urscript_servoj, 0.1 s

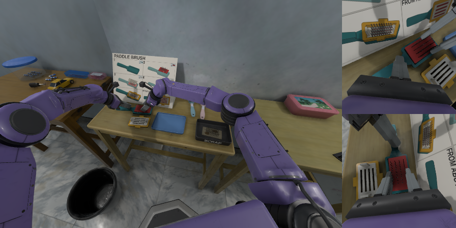R joints 99 14 72 60 109 53 -52, 671 34 40, 28 56 -78, 94 -32 11, 37. L joints 119 7 11 59 47 -53 109, 707 133 33, 32 -57 -75, -88 -48 -1, 0. Torso joints 544. Base. Head -12 46. Camera 124 -18 511, 68 -14 -72, -21 -98 0
servoj([1.7249, 0.2485, 1.2588, 1.0504, 1.9110, 0.9209, -0.9149]) # right
rq_move(154) # right
servoj([2.0727, 0.1297, 0.1944, 1.0259, 0.8184, -0.9327, 1.9084]) # left
rq_move(255) # left
set_torso([0.544])
set_base([0.000, 0.000, 0.0000])
set_head([-0.2102, 0.8022])

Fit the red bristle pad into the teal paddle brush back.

servoj([1.7197, 0.2173, 1.2548, 1.0005, 1.9169, 0.9659, -0.9386]) # right
rq_move(181) # right
servoj([2.0303, 0.1163, 0.1880, 0.9894, 0.8127, -0.9470, 1.9249]) # left
set_torso([0.543])
set_base([0.000, 0.000, -0.0002])
